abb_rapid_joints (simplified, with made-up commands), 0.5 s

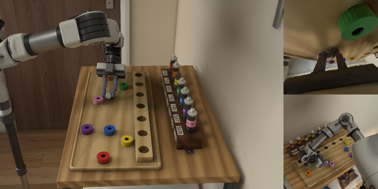R joints -4 111 -115 108 -72 105 5, 560 217 26, 10 -70 -71, 99 14 0, 28. Torso joints 600. Base. Camera 939 -804 696, -20 83 -53, 97 25 2
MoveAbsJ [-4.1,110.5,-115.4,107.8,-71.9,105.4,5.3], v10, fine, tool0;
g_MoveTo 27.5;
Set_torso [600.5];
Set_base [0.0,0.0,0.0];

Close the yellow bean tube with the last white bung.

MoveAbsJ [4.3,112.6,-108.5,113.2,-72.3,98.6,2.4], v80, fine, tool0;
g_MoveTo 17.5;
